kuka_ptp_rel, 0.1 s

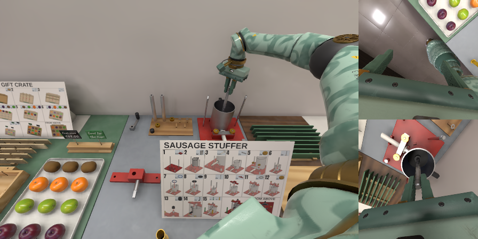R joints 111 60 -119 63 -106 97 -135, 508 -530 255, 0 -1 -100, 96 27 0, 14. L joints 135 96 -110 124 152 -139 84, 301 442 342, 1 0 -100, 0 -100 0, 110. Torso joints 403. Base. Camera 117 -41 625, 63 -36 -69, -49 -87 0

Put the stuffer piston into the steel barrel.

R: PTP_REL {A1 0.04, A2 0.14, A3 -0.01, A4 0.30, A5 -0.07, A6 -0.06, A7 0.19}
R: GRIP(0.2)
L: PTP_REL {A1 0.00, A2 0.05, A3 0.02, A4 0.01, A5 0.02, A6 -0.04, A7 0.00}
